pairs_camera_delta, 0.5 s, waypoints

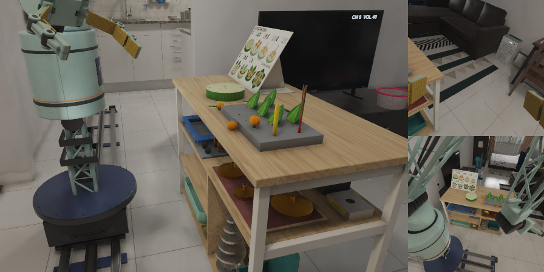R -208 -177 658, 68 67 -28, -55 22 -80, 176. Camera 1119, 0 -92 -40

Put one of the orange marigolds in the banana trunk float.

position x=+28 y=-6 z=-3 rotation rx=-1.7 ry=-3.0 rz=-2.6
